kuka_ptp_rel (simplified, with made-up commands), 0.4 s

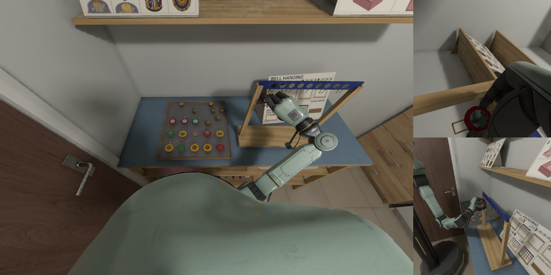R joints 76 28 95 104 -89 -101, 455 -438 1123, 96 -8 -25, 24 68 69, 28, tips 20 23 148, 19 86 150, 8 54 76, -14 51 67. Torso joints 583. Base. Camera 96 -23 1550, 51 -18 -84, -33 -94 0

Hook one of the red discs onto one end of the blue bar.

PTP_REL {A1 -0.02, A2 -0.24, A3 -0.41, A4 0.00, A5 -0.14, A6 -0.64}
GRIP(12.6)
SET_thumb({thumb_x 0.5, thumb_y -0.9, thumb_z -0.1})
SET_index({index_x -0.2, index_y 1.6, index_z 0.0})
